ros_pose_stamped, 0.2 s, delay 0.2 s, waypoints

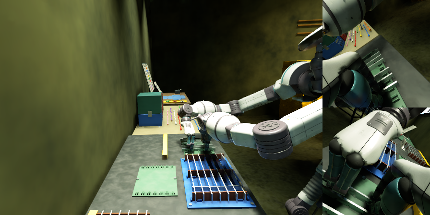R 734 -192 24, 0 7 -100, 0 100 7, 1, tips 21 43 154, 24 74 155, 9 54 92. L 634 -194 25, 0 -7 -100, 1 100 -7, 1, tips 21 -42 153, 24 -73 155, 9 -55 93. Base. Camera 870 1078 558, 3 -98 -20, -100 -3 -4
right_pose: {position: {x: 0.7337, y: -0.1925, z: 0.0241}, orientation: {x: 0.000, y: 0.999, z: 0.037, w: 0.000}}
right_gripper: {position: 0.0008}
right_thumb: {thumb_x: 0.0211, thumb_y: 0.0428, thumb_z: 0.1537}
right_index: {index_x: 0.0243, index_y: 0.0738, index_z: 0.1546}
right_middle: {middle_x: 0.0089, middle_y: 0.0543, middle_z: 0.0925}
left_pose: {position: {x: 0.6336, y: -0.1943, z: 0.0250}, orientation: {x: -0.005, y: -0.999, z: 0.037, w: 0.000}}
left_gripper: {position: 0.0012}
left_thumb: {thumb_x: 0.0212, thumb_y: -0.0424, thumb_z: 0.1532}
left_index: {index_x: 0.0239, index_y: -0.0735, index_z: 0.1552}
left_middle: {middle_x: 0.0086, middle_y: -0.0547, middle_z: 0.0926}
base: {forward: 0.0000, left: 0.0000, turn_left: 0.000}

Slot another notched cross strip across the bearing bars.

right_pose: {position: {x: 0.7332, y: -0.1936, z: 0.0189}, orientation: {x: 0.000, y: 0.999, z: 0.036, w: 0.001}}
right_thumb: {thumb_x: 0.0209, thumb_y: 0.0430, thumb_z: 0.1536}
right_middle: {middle_x: 0.0089, middle_y: 0.0544, middle_z: 0.0919}
left_pose: {position: {x: 0.6339, y: -0.1949, z: 0.0195}, orientation: {x: -0.004, y: -0.999, z: 0.037, w: -0.001}}
left_gripper: {position: 0.0011}
left_thumb: {thumb_x: 0.0212, thumb_y: -0.0423, thumb_z: 0.1532}
left_index: {index_x: 0.0236, index_y: -0.0738, index_z: 0.1546}
left_middle: {middle_x: 0.0086, middle_y: -0.0547, middle_z: 0.0927}
base: {forward: -0.0001, left: 0.0004, turn_left: 0.000}
